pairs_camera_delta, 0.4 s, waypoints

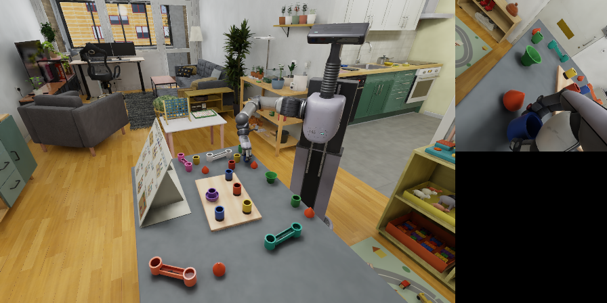R 102 30 1148, 0 87 49, 14 49 -86, 27, tips 13 18 104, 20 57 105, 5 58 105, -8 34 52. Base. Camera 636, 0 -87 -49

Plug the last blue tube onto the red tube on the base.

position x=-29 y=+18 z=-110 rotation rx=+0.0 ry=+0.0 rz=-0.1 grip=-15 thumb thumb_x=+2 thumb_y=+20 thumb_z=-5 index index_x=-2 index_y=-10 index_z=-3 middle middle_x=-1 middle_y=-11 middle_z=-4 ring ring_x=+0 ring_y=+0 ring_z=-3 | base forward=+0 left=+0 turn_left=+0.0
